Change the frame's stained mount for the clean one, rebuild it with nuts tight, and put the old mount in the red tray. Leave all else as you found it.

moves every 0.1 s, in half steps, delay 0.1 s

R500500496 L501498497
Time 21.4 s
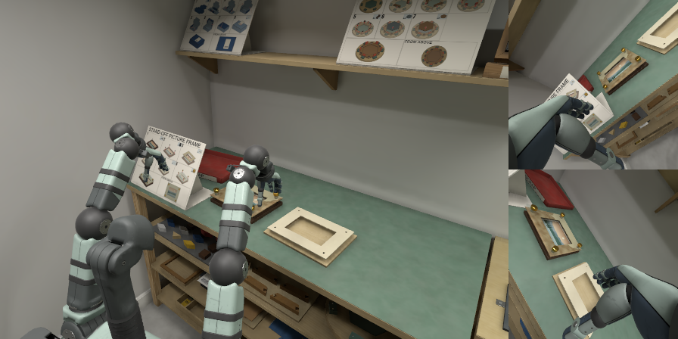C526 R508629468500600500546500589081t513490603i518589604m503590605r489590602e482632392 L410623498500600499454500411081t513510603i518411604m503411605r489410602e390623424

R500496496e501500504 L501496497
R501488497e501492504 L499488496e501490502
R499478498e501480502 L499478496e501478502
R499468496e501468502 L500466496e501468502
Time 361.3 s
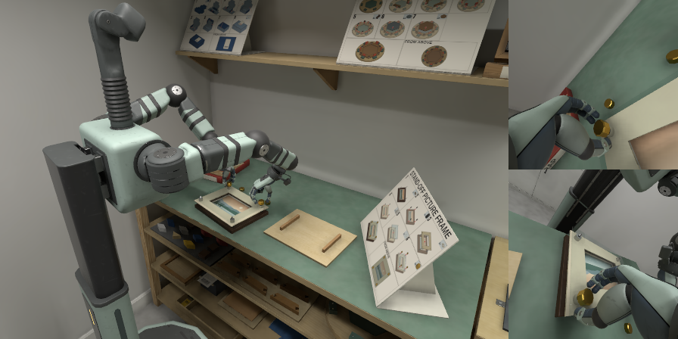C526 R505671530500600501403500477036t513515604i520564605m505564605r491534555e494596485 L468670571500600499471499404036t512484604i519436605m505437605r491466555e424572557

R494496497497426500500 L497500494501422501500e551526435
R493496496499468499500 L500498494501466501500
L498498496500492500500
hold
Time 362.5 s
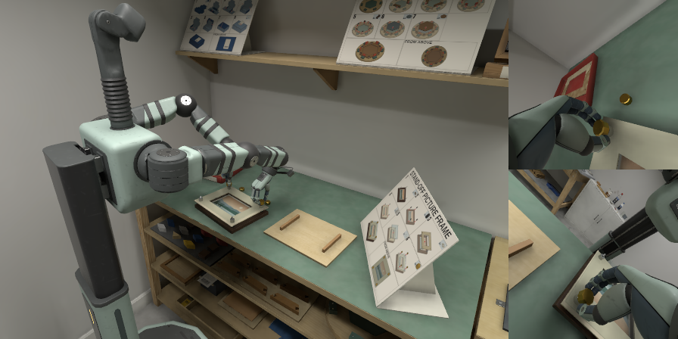C526 R505671531500600500422500438022t513522605i520557606m505557605r491534555e489602489 L468670571500600500516500401022t512478605i520443606m505444606r491466555e431575549

R497498494t501510497i499495498m500497498r500500498 Lt501493498i500503499m500504498r500500499
Rt502516495i499492498m499493497r500500497 Lt501487496i499506498m500507497r500500497
Ri499492498 Lt502483494i499509497m500509496
Rt502515495i499491498m500492498r500500498 L499498499
Ri499490498r500500498 Lt502484495i499509498m499510497r500500498
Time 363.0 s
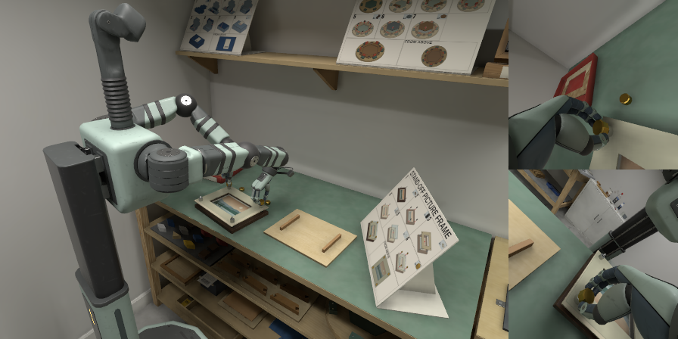C526 R505671531500600500422500438018t513525604i520556605m505555604r491534552e489602489 L468671571500600500516500401019t513476604i520444605m505445605r492466552e431575549

R494496495t501512497i499492499m500495499r500500498 L500496497r500500498
Rt501510498i499494499m500496499r500500498 Lr500500498
Rt501511497i499494498r500500498 L500498497m500509496r500500498
R496496493500502500500r500501498
R496498493500532500500t501511497i499495498r500501498 L500498497500532500500r500499498
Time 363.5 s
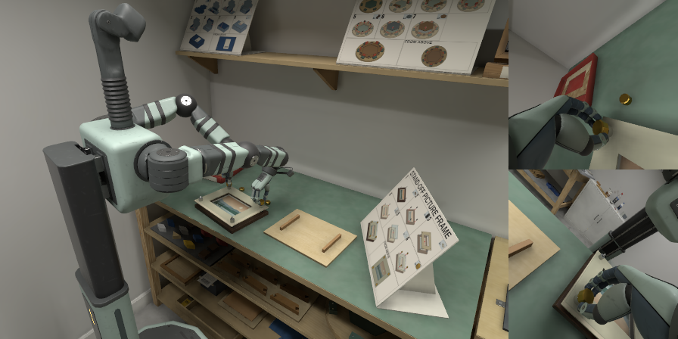C526 R505671530500600500422500438019t513524604i520555605m505555605r491534549e490601489 L468671571500600500516500401019t513476604i520445605m504445605r492466550e431575549

R496498496500576500500 L500498500500578500500
R494496497501602501500t502513496i499494498m500496498r500501499 L500498500500602500500
R494496497501608501500t502515495i499493498m500495498r500501499 L500498500500608500500
R493496499501604501500t503517494i499493498 L499498501500606500500t501483495r500499499
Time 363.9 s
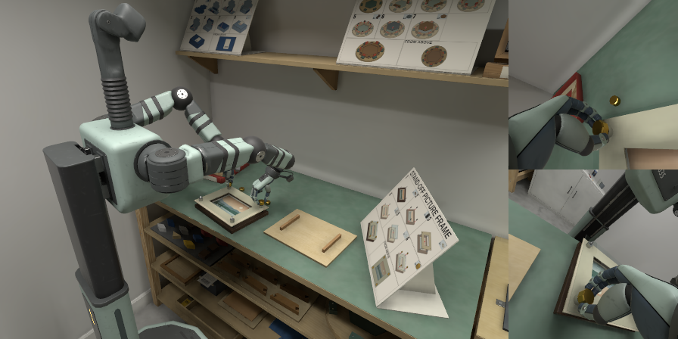C526 R505672530500600500400500490018t512523604i520555605m505554605r491535548e498589482 L468671571499600500460500409019t513477604i520445605m505446605r491465548e421566558

R493496502501602501500r500501499 L497498500499602499500
R493496502501602501500 L496498502499600499500
R493496502500602500500 L496500502497602500500
R493496502500602500500e505442469 L497500500499606501500e457518539
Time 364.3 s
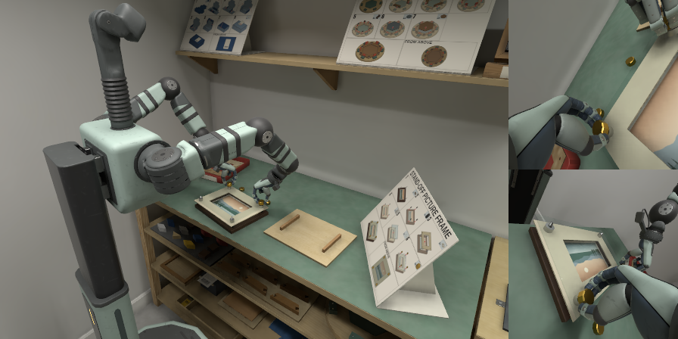C526 R505672530500600499422500562018t511523604i520554605m506554604r491536547e500572476 L468671571500600500408500461019t512477604i520445605m505446605r491464547e408562568

R494496503503606500500 L497498500500610500500i499507498m500507498
R494496503503608500500 L497498500499610499500t501485496i499506498m500505498
R494496503500608500500t505518495 L497500500499610499500t501484495m500506498
R494496503500606500500 L496500499499608501500i499507498
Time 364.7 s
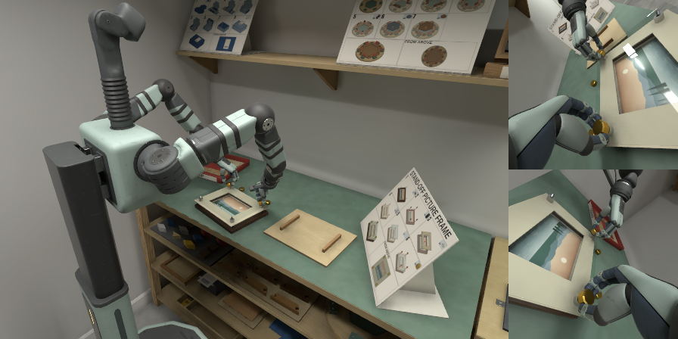C526 R505672530500600500490500599018t511524604i520554605m506554604r491537547e499562472 L468670571500600500408500540019t513477604i519445605m505446605r491464547e406568572

R494496503501602499500 L496498499499604501500t501483495i499508498m500507497
R494496503501600499500 L497498497499600501500
R494498503500598500500m499494497 L497498497500598500500
R494498503500600500500 L496498496500598500500
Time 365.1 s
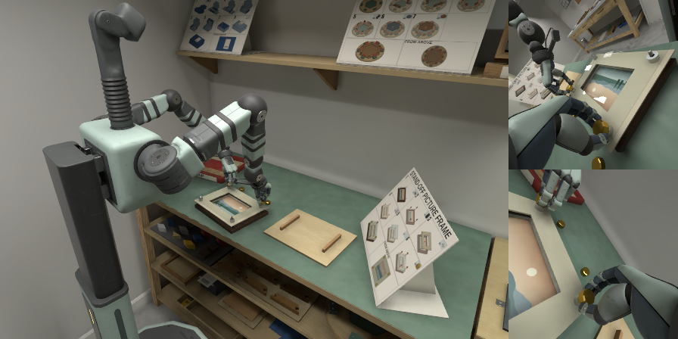C526 R505672530499600499568501573018t511524604i520555605m505555604r491537547e491560481 L468671571500600500471500596019t513477604i519444605m505446605r491464547e415581569

R494498503501604499500 L496498496499602501500
R494498503500608497500 L494498497499606501500t500486496i499508498
R496498502499610499500 L494498497500608500500t500484495e542590444
R497498500500604500500t506516495i498492498m500494498 L494498497500600500500
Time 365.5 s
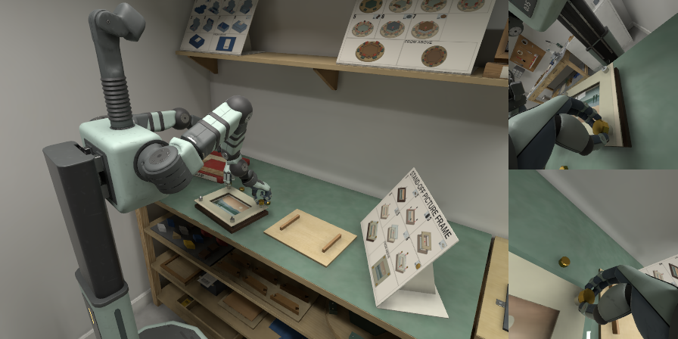C526 R505672530500600500599500514017t512525604i520555605m505555604r491537547e481568494 L468671572500600500539500592019t512477604i519444605m505446605r491464547e423599560

R496496499501566499500 L496496496500562500500e524534463
R496496499499524499500 L496496496501522501500
Lt501487497i499507498m500506498
R497498497500502500500t502513496m500495498 Lt500490497i500506498m500505498
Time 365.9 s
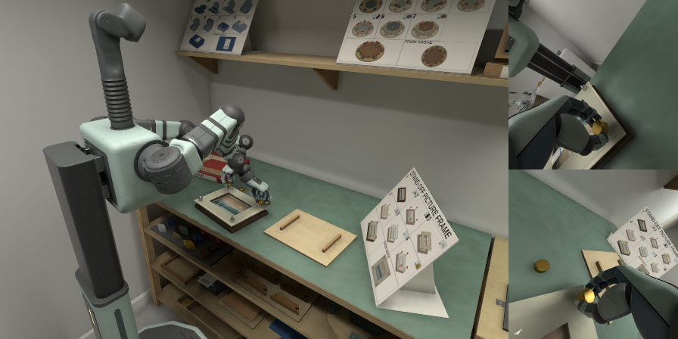C526 R504672530500600500597500475018t514525604i519556605m505555605r491537547e478572497 L468671572500600500571500571019t512476604i519444605m505446605r491464547e426603555

Rt502510497i499492498m500496499
R499498499500500500500t501510497
hold
hold
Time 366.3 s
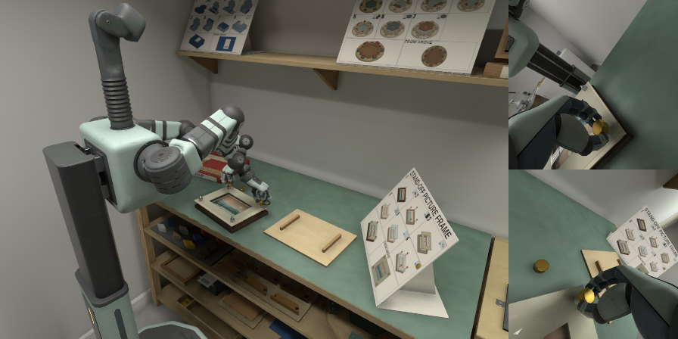C526 R504672530500600500597500475018t514525604i519556605m505555605r491537547e478572497 L468671572500600500570500571019t512477604i520444605m505446605r491464547e426603555

L493496496
R500498500
L493496496
Rt501511497
Rt501513496m501495498 Lt501488497
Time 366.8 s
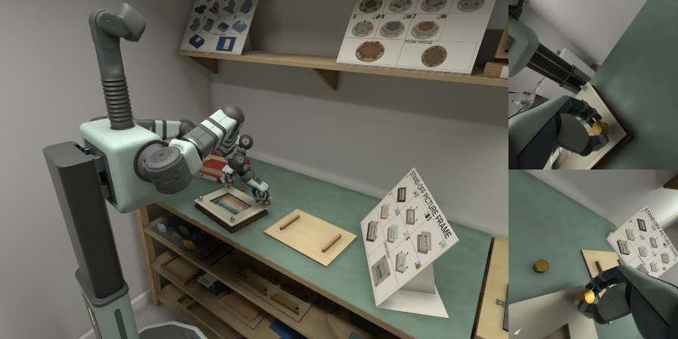C526 R505672530500600500597500475018t513524604i519556605m504554605r491537547e478573497 L468671572500600500570500571019t512477604i520445605m505446605r491464547e426602556

Rt501515495i499491497 Lt502486497i499506499m500506498
Rt501508498i500496499m500497499 Lt501493498i499503499m500503499
Rt501500500i500501500m499500500 L494494497t499500500i500500499m500499500
R499496499t500499500m499501500 Lt500501500i500499500
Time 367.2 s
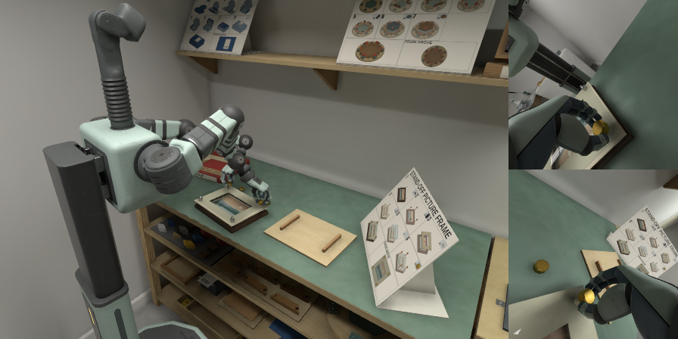C526 R505672530500600500597500475019t513524604i520556605m505555605r491537547e478573497 L468671572500600500570500571021t512478604i520444605m505445605r491464547e426602556

Ri500501500m500501500 Lm500499500
R499498499500476500500t500499500i500501500m500501500 L496496499500476500500t500501500i500499501
R501498499500432500500i500501500m500501500 L496498499500432500500i500499500m500499500
R500498497500402500500t500495500i500505500m500505500 L494498497501402499500t500505500i500495500m500495500
